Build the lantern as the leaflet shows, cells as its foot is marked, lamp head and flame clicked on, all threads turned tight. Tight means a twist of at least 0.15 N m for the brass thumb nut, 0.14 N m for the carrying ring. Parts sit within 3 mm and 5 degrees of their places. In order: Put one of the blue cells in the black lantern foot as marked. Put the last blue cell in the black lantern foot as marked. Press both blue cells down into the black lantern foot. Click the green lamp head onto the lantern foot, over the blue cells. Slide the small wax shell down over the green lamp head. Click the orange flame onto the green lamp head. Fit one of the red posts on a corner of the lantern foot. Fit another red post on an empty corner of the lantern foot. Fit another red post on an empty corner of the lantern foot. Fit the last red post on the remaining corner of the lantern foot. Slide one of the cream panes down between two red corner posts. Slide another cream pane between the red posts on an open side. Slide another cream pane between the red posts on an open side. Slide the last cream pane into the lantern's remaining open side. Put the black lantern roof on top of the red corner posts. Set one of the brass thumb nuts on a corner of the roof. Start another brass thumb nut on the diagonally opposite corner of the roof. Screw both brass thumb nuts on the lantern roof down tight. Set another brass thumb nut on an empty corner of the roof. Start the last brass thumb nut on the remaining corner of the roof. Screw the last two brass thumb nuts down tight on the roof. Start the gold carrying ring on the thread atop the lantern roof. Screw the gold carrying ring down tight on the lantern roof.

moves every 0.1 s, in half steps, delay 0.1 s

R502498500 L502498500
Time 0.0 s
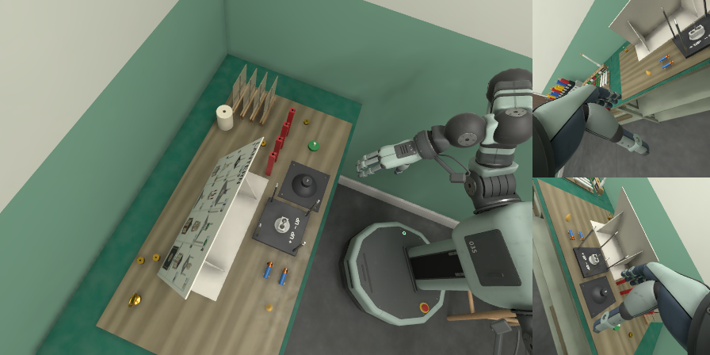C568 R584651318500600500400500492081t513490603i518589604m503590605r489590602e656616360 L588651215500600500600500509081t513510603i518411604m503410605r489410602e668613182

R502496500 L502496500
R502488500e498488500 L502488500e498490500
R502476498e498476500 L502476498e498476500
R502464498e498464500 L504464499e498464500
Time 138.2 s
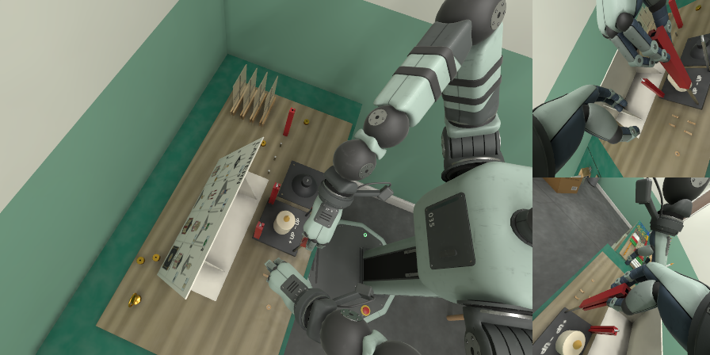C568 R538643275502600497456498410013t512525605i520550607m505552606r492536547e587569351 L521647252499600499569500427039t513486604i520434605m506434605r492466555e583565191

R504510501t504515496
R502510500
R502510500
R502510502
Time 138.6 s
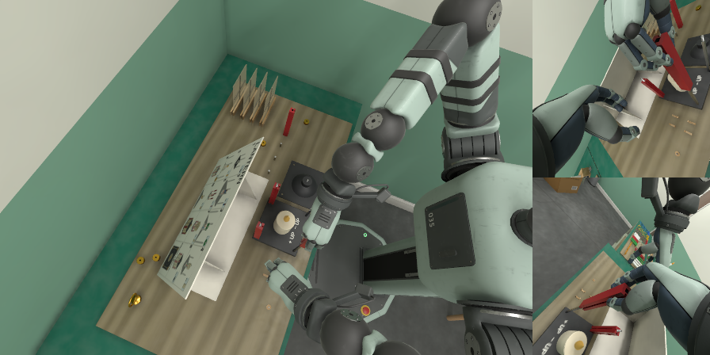C568 R538646275502600497456498410013t512525605i520550607m505552605r492536547e586570350 L521647252499600499569500427039t513486604i520434605m506434605r492466555e583565191

R504506501
R504502501
R502500500
hold
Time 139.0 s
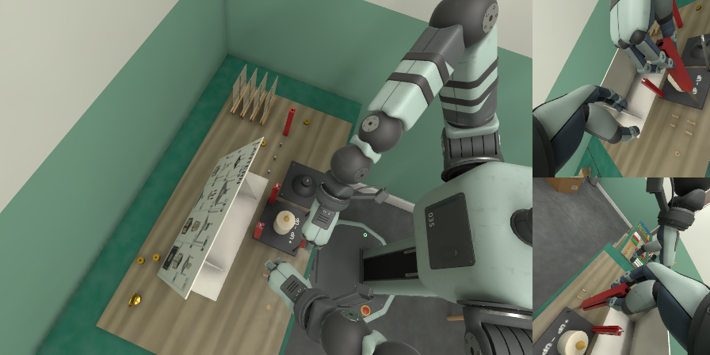C568 R538647275502600497456498410013t512525605i520550607m505552605r492536547e585570350 L521647252499600499569500427039t513486604i520434605m506434605r492466555e583565191

hold
hold
R504514501
R504532501
R502550500
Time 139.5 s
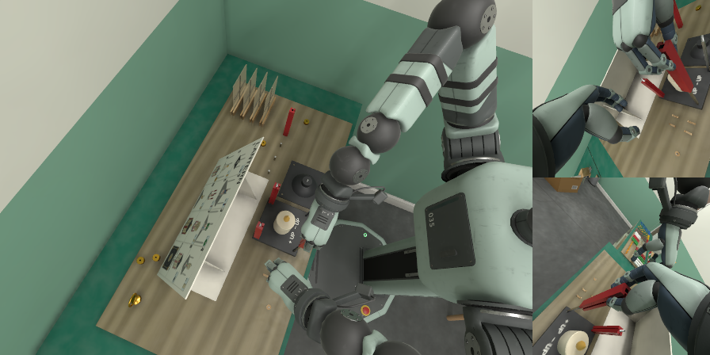C568 R538650275502600497456498410013t512525605i520550607m505552605r492536547e584571350 L521647252499600499569500427039t513486604i520434605m506434605r492466555e583565191

R502562500
R504574501
R504578501
R502578500
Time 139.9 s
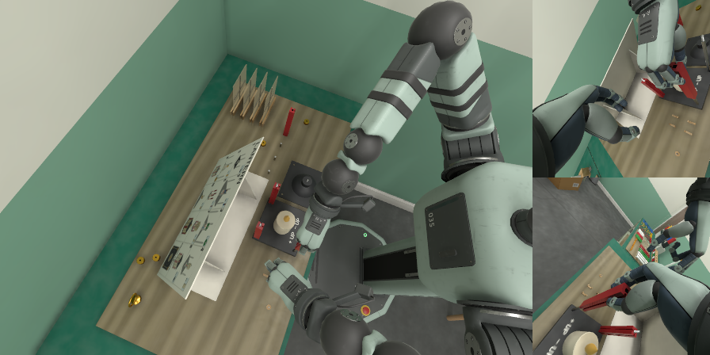C568 R538665275502600497456498410013t512525605i520550607m505552605r492536547e576577348 L521647252499600499569500427039t513486604i520434605m506434605r492466555e583565191

R502576500
R504566501
R504554501e470540497
R502538500
